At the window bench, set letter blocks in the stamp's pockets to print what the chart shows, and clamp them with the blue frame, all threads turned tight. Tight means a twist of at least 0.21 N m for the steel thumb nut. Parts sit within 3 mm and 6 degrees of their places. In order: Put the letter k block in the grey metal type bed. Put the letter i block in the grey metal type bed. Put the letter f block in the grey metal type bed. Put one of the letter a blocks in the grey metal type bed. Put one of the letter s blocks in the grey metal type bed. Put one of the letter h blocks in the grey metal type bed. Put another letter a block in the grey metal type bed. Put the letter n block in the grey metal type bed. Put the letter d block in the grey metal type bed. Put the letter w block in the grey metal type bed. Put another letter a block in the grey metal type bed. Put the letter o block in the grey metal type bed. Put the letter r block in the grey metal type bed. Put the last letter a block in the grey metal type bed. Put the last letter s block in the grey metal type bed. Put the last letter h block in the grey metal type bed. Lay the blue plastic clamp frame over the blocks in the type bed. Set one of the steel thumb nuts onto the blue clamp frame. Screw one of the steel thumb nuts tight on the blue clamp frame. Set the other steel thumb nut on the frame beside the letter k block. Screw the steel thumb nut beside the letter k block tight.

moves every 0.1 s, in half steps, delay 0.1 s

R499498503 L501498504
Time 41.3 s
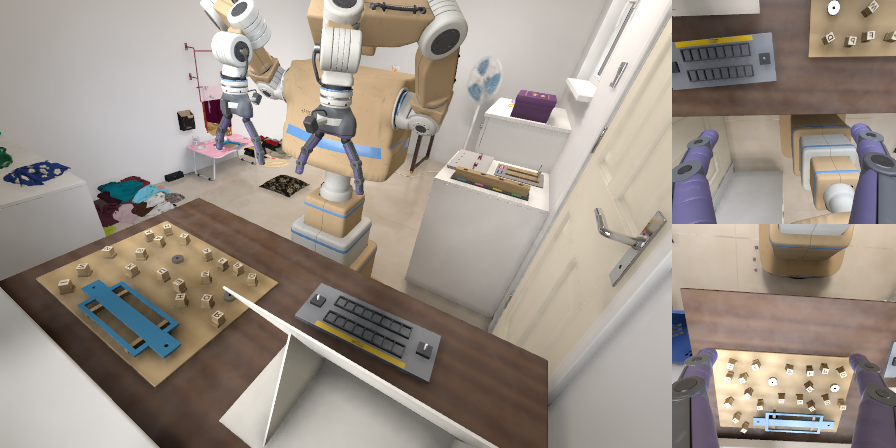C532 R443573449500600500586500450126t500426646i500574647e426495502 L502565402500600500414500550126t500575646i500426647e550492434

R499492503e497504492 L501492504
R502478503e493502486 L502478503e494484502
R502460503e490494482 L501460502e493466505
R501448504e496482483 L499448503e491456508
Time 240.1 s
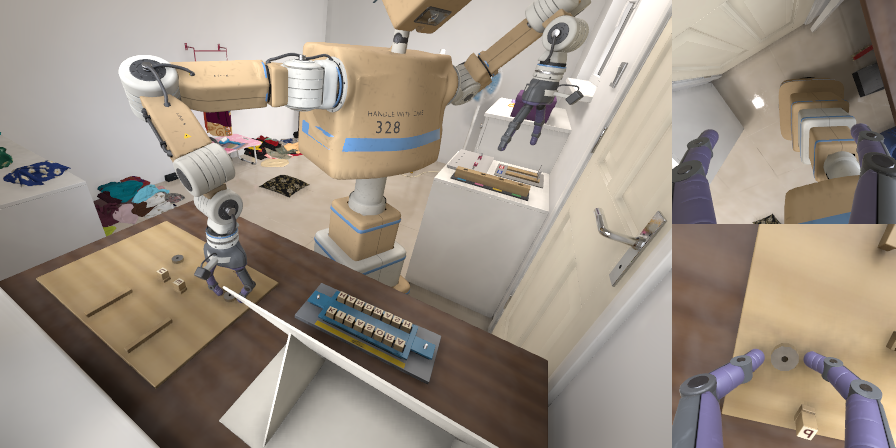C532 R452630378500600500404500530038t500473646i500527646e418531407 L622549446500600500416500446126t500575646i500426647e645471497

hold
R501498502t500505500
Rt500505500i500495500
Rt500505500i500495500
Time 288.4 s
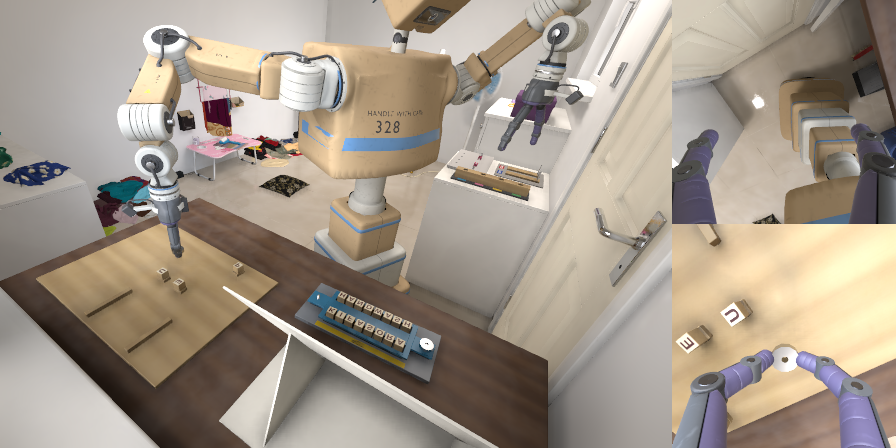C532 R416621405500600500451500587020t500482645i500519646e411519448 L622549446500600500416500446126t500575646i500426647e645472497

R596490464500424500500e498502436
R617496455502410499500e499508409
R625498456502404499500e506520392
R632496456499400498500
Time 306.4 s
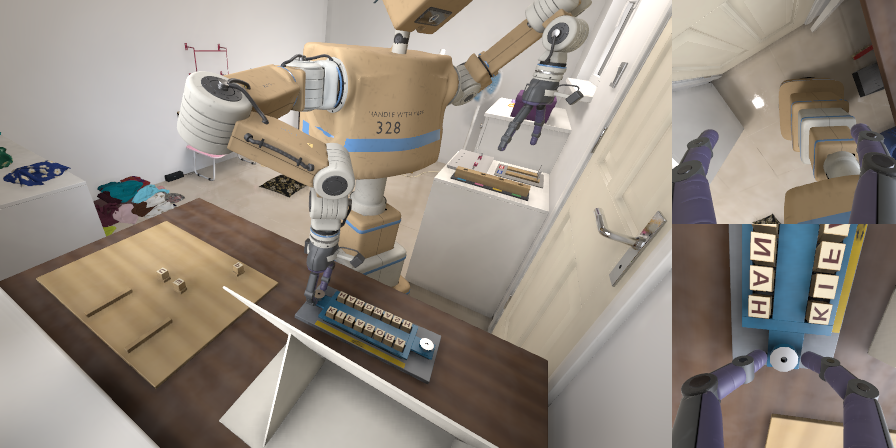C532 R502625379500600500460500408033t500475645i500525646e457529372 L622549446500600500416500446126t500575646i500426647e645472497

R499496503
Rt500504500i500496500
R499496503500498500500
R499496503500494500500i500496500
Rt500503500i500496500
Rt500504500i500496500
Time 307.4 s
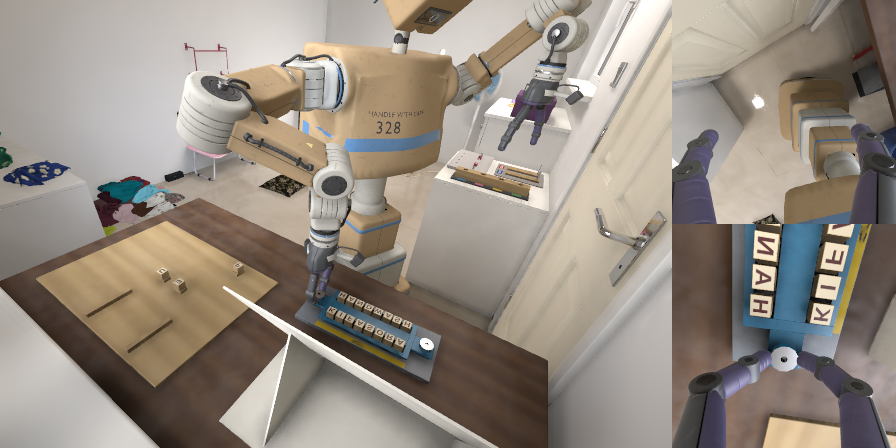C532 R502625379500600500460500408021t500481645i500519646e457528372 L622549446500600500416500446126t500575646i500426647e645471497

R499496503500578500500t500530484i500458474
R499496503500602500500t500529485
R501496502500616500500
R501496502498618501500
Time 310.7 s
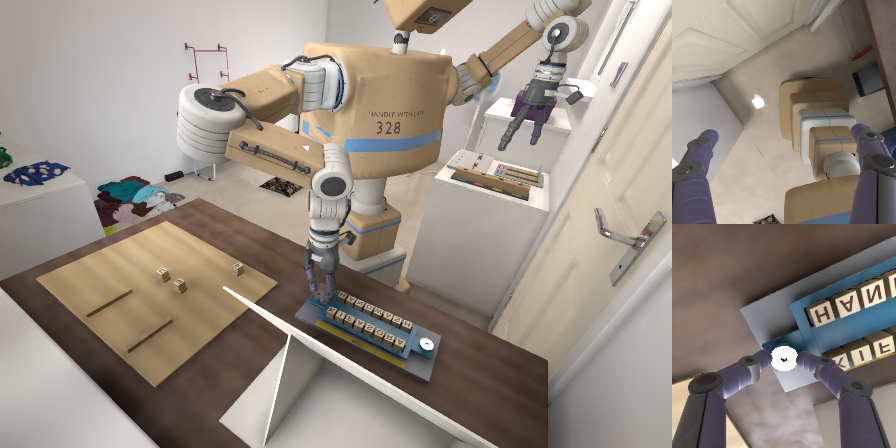C532 R502625379500600500559500419023t500480645i500520646e455533373 L622549446500600500416500446126t500575646i500426647e645472497

R499490503500476500500
R501492502500454500500i500502500
R501494502500424500500t500499500i500502500
R499496503500400500500t500498500i500502500e503492498
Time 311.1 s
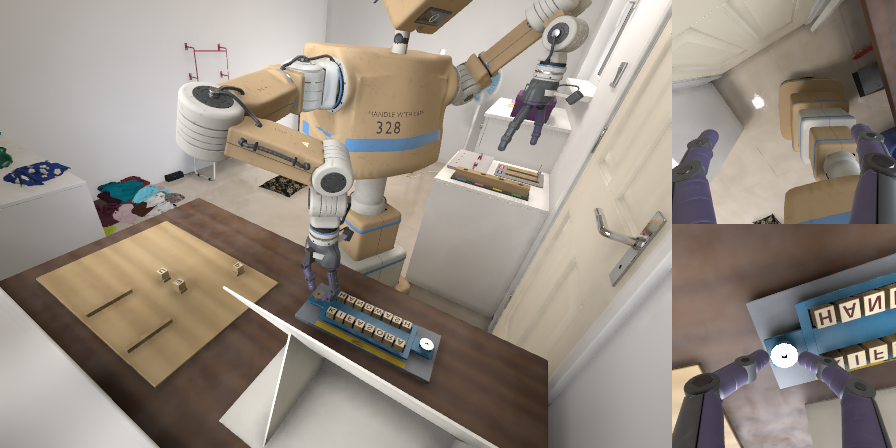C532 R502624379500600500576500435028t500477645i500522646e454533373 L622549446500600500416500446126t500575646i500426647e645472497

R499498503500386500500i500502500
R502496503500384500500
R499498503500382500500
R499498503500386500500
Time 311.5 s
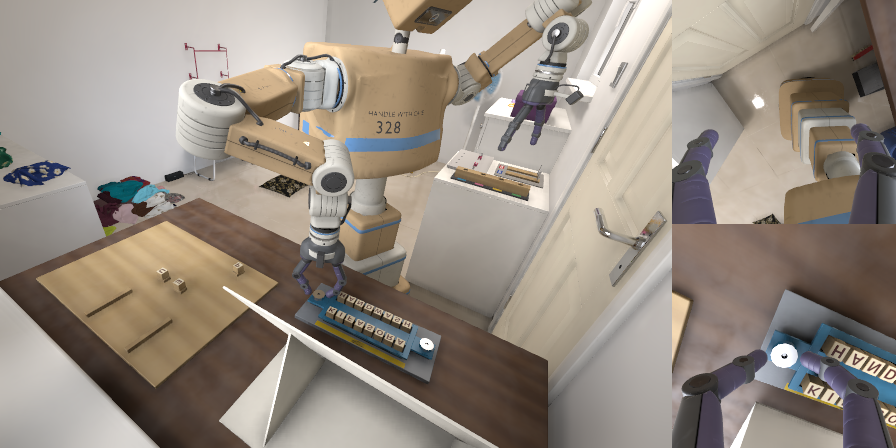C532 R502624379500600500600500500032t500475645i500524646e455532373 L622549446500600500416500446126t500575646i500426647e645472497

R499498503500384500500e505492497
R501496502499386498500
R501496502499386498500
R501496502500386500500
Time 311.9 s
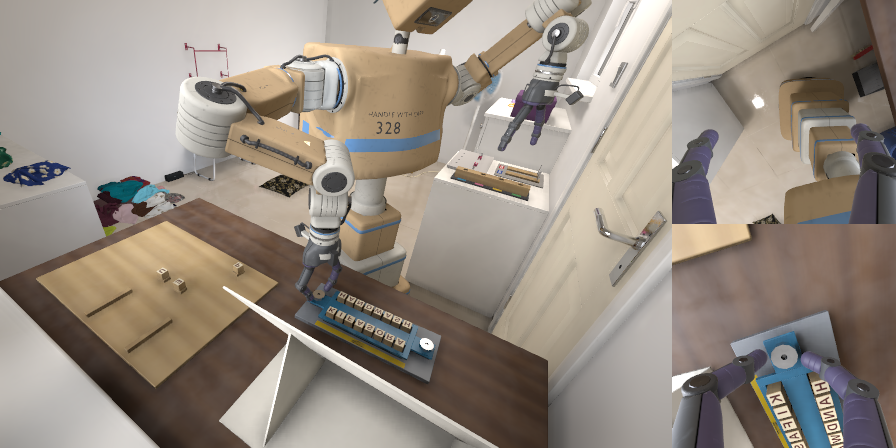C532 R502624379500600500561500580032t500475645i500525646e455531373 L622549446500600500416500446126t500575646i500426647e645472497

R499498503500384500500
R499498503500382500500e503494498
R499496503499382498500
R501496502499384498500
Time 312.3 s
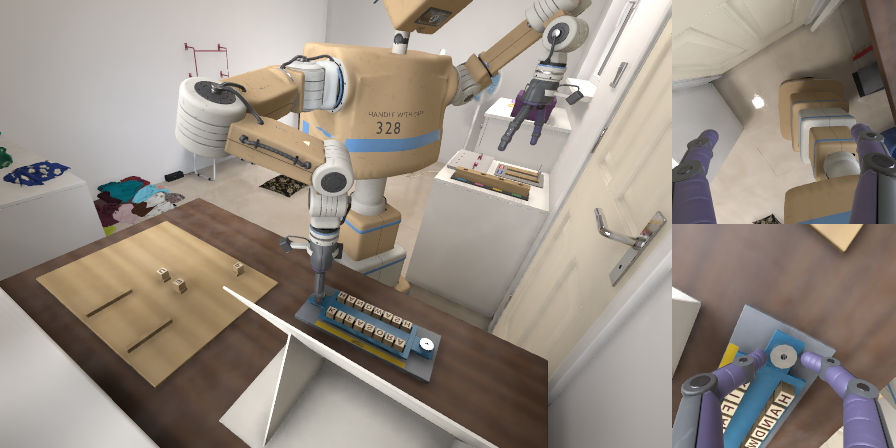C532 R502624379500600501493499600032t500475645i500525646e455531373 L622549446500600500416500446126t500575646i500426647e645472497

R499498503498386501500
R499498503498384501500e509494496
R501496502500384500500
R501496502500386500500
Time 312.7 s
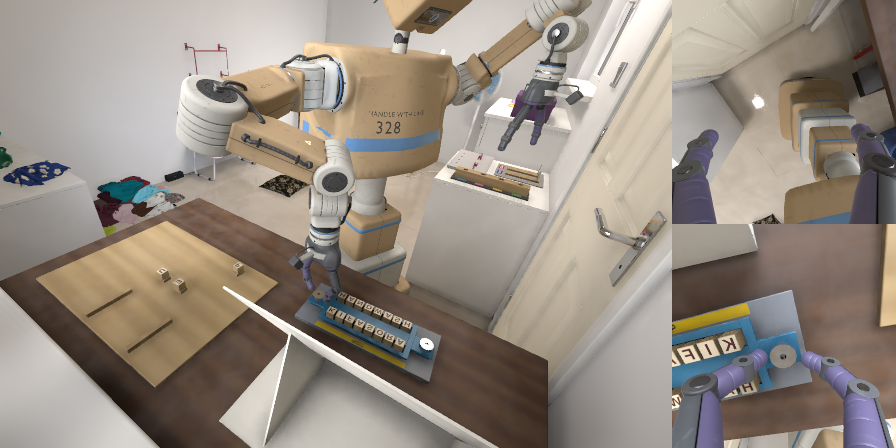C532 R502624379500600500421500562032t500475645i500525646e456530372 L622549446500600500416500446126t500575646i500426647e645472497

R501496502499386498500
R499496503499384498500
R499496503500384500500e503490498
R499498503500384500500
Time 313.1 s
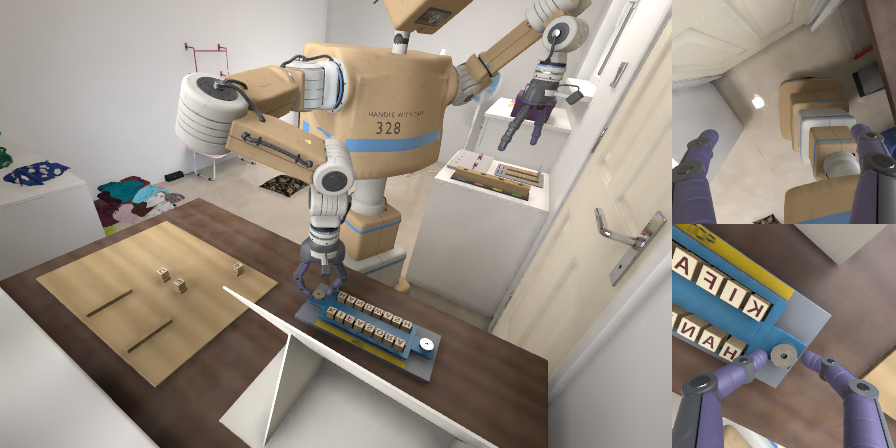C532 R502624379500600500401500485032t500475645i500525646e455530373 L622549446500600500416500446126t500575646i500426647e645472497

R501498502500382500500
R499502503500392500500
R501502502500422500500
R500502500500460500500
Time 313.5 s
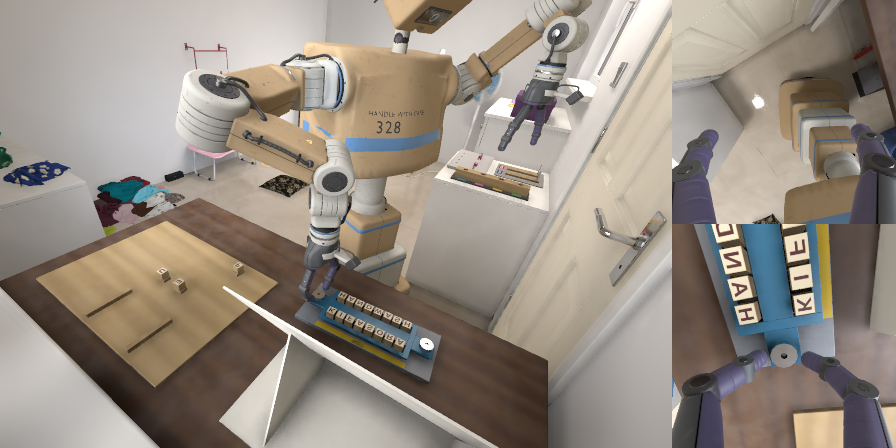C532 R502624379500600500450500414033t500475645i500525646e456529372 L622549446500600500416500446126t500575646i500426647e645472497

R501500502500484500500
R499500503
R499498503
hold
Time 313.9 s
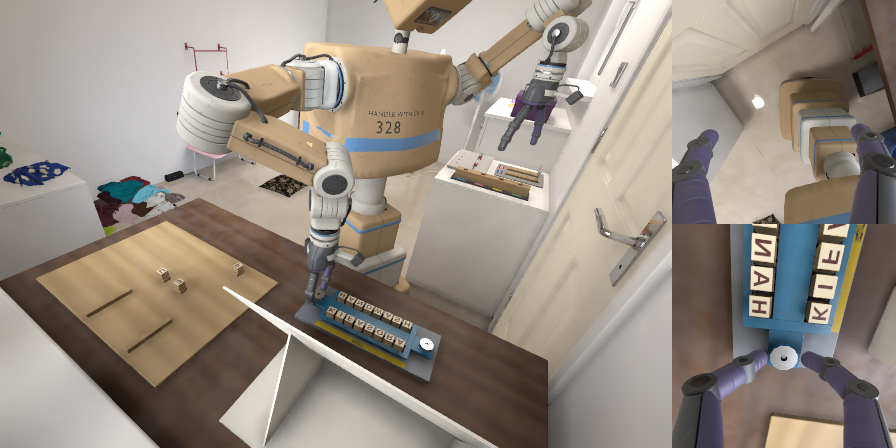C532 R502625379500600500460500408033t500475645i500525646e456529372 L622549446500600500416500446126t500575646i500426647e645472497

Rt500503500i500496500
R501496502500496500500
R501496502500494500500t500503500i500496500
Rt500503501i500496501
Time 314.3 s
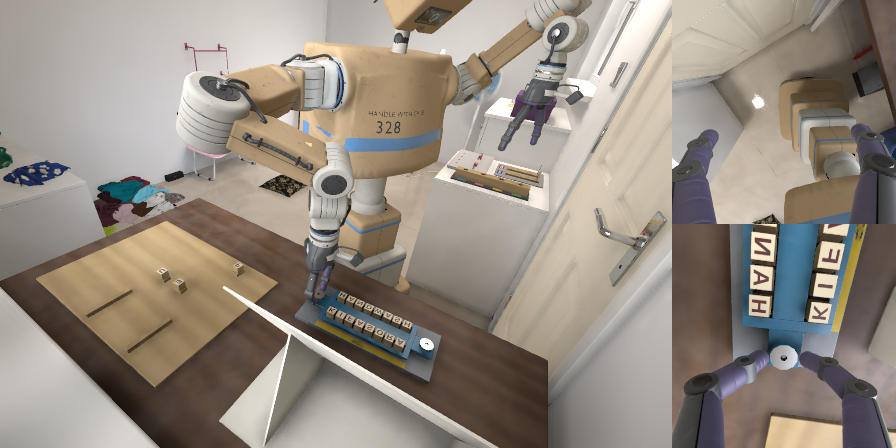C532 R502625379500600500461500408028t500478645i500522646e456529372 L622549446500600500416500446126t500575646i500426647e645472497

Rt500503500i500496500
Rt500499500i500499500
R499498503500504500500t500511496i500483493
R499498503500524500500t500523490i500467483
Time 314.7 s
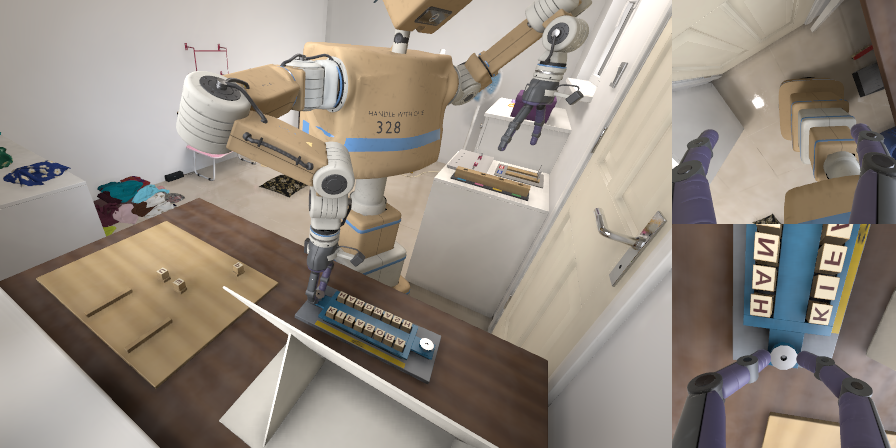C532 R502625379500600500462500408025t500479646i500520647e456529372 L622549446500600500416500446126t500575646i500426647e645472497

R499498503500548500500t500530484i500458473
R499498503500578500500i500459474e502496499
R499502506500602500500t500522489i500464478
R501504504500614500500t500522488i500463477
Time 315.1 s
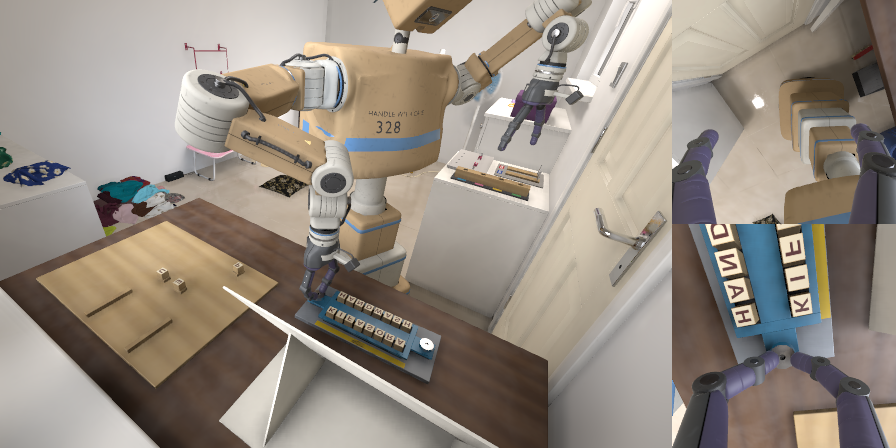C532 R502624378500600500421500439010t500487643i500514644e456529372 L622549446500600500416500446126t500575646i500426647e645472497

R501504504500618500500
R501504504500620500500
R502504503501620502500
R502504503500618500500e508500497
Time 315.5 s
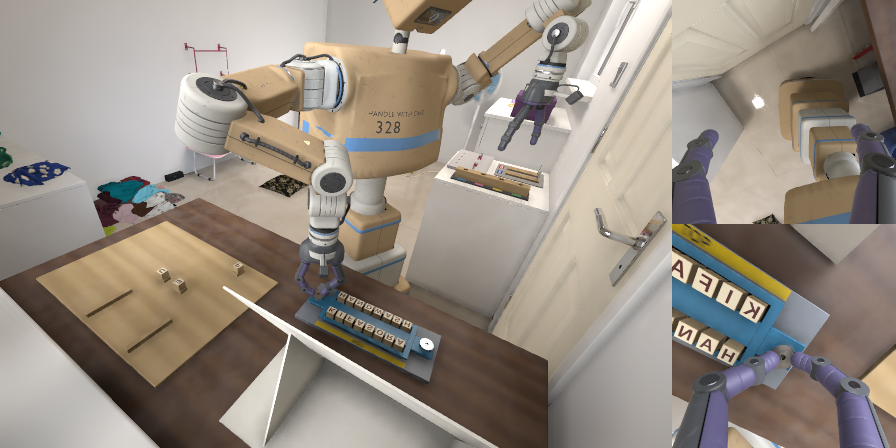C532 R502624379500600500400500507010t500487643i500514644e455530373 L622549446500600500416500446126t500575646i500426647e645472497

R501504502500620500500
R501504502500618500500
R501504502500618500500
R501504502500622500500
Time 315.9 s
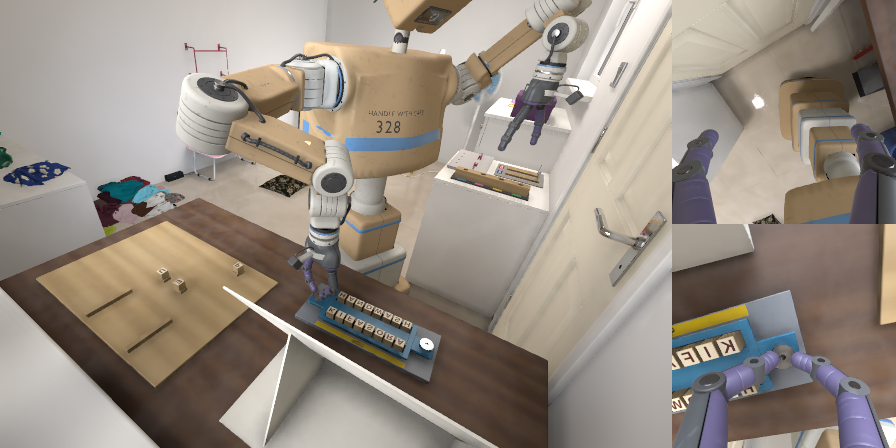C532 R502624379500600500439500579010t500487643i500514644e456530373 L622549446500600500416500446126t500575646i500426647e645472497

R500504500500618500500
R500504500500618500500
R500504500498618501500e503502498
R500504500498620501500
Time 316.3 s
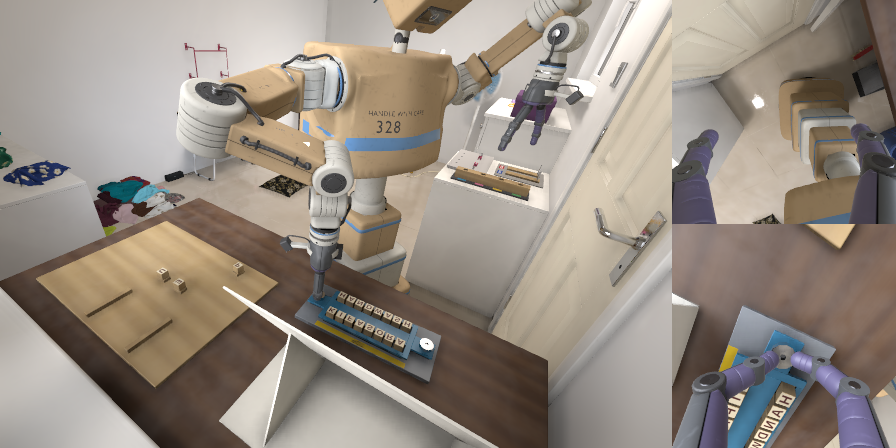C532 R502624379500600500529500596011t500487643i500514644e455532373 L622549446500600500416500446126t500575646i500426647e645472497

R500504500500618500500
R499504498500620500500
R497504499500622500500
R497504499498620501500e502502499
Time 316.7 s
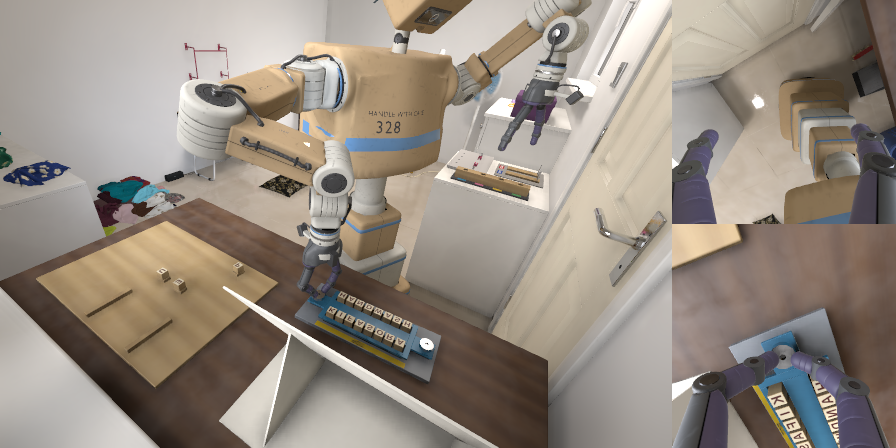C532 R502624379500600501591499542011t500487643i500514644e455533373 L622549446500600500416500446126t500575646i500426647e645472497

R497504499498618501500
R497504499498620501500
R496504501500620500500
R496504501500620500500
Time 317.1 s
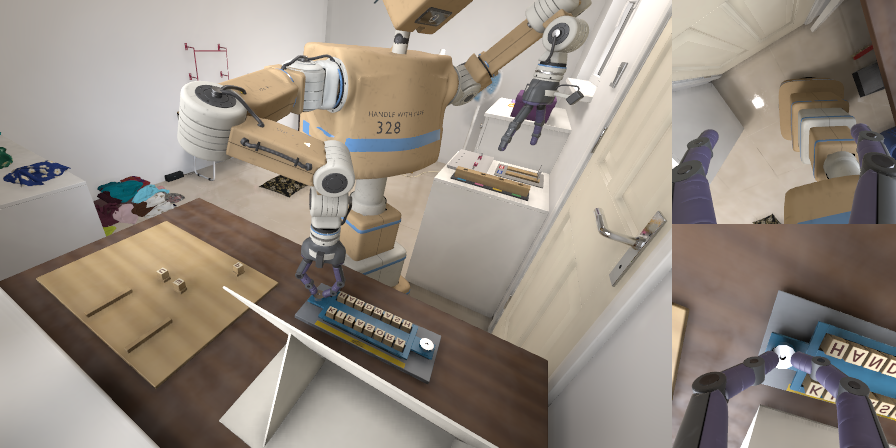C532 R502624379500600500592500461011t500487643i500514644e455533373 L623549446500600500416500446126t500575646i500426647e645472497

R497504502501612502500e502502499
R497504502501574502500
hold
hold
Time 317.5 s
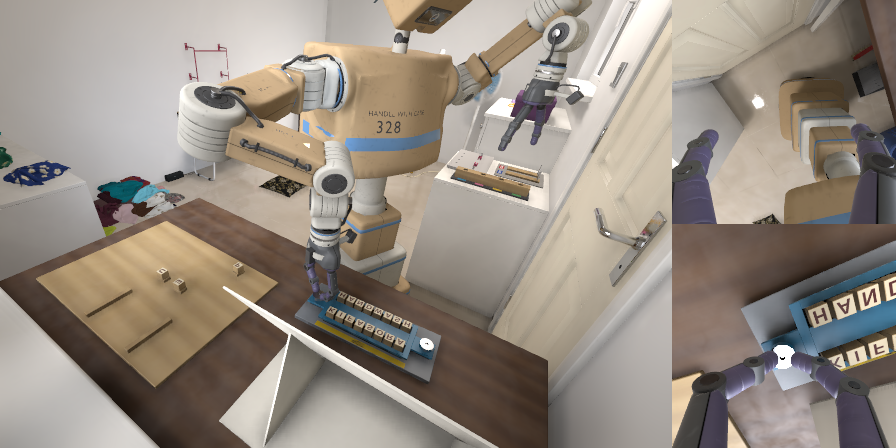C532 R502624379500600500560500420011t500487643i500514644e455533373 L623549446500600500416500446126t500575646i500426647e645472497

hold
R499498503500500500500
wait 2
R499498503
Rt500522489i500464478
R498502504t500512495i500478489
Rt500497501i500499499
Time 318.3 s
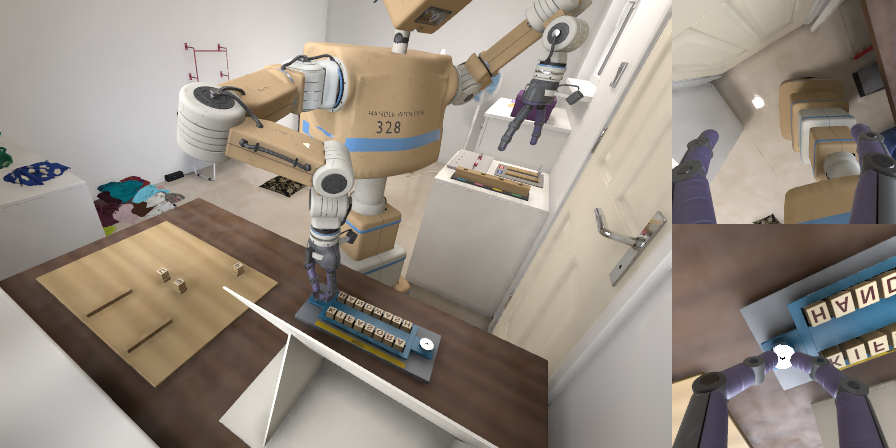C532 R502624379500600500559500419011t500486643i500514645e455533373 L622549446500600500416500446126t500575646i500426647e645472497

R496500505500498500500t500489503i500510502
R496498505500490500500t500487503i500512502
R498498504500470500500t500485503i500513502
R499496503500444500500t500492502i500505501
R501494502500416500500t500499500i500501500
